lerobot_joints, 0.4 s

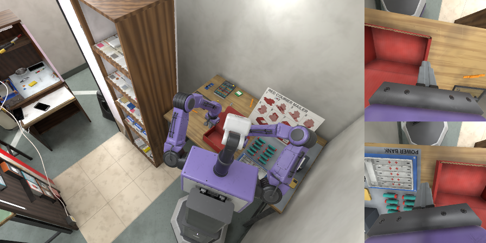R joints 137 14 42 120 -36 -58 95, 372 -77 254, -6 -5 -100, 17 98 -6, 0. L joints 143 6 21 107 -14 -49 22, 477 139 265, 0 0 -100, 43 90 0, 0. Torso joints 795. Base. Camera -334 40 1442, 54 21 -82, 37 -93 0
{"right_j1.pos": 136.9, "right_j2.pos": 13.7, "right_j3.pos": 41.5, "right_j4.pos": 120.4, "right_j5.pos": -36.3, "right_j6.pos": -57.9, "right_j7.pos": 94.6, "right_grip.pos": 0, "left_j1.pos": 142.8, "left_j2.pos": 6.1, "left_j3.pos": 21.4, "left_j4.pos": 107.0, "left_j5.pos": -13.7, "left_j6.pos": -49.0, "left_j7.pos": 21.7, "left_grip.pos": 0, "t1.pos": 794.7, "forward.pos": 0.0, "left.pos": 0.0, "turn_left.pos": 0.0}

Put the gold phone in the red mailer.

{"right_j1.pos": 144.9, "right_j2.pos": 11.4, "right_j3.pos": 31.1, "right_j4.pos": 125.0, "right_j5.pos": -26.7, "right_j6.pos": -54.6, "right_j7.pos": 58.2, "right_grip.pos": 0, "left_j1.pos": 142.8, "left_j2.pos": 6.1, "left_j3.pos": 21.5, "left_j4.pos": 107.0, "left_j5.pos": -13.7, "left_j6.pos": -49.0, "left_j7.pos": 21.7, "left_grip.pos": 0, "t1.pos": 794.1, "forward.pos": 0.0, "left.pos": 0.0, "turn_left.pos": 0.0}
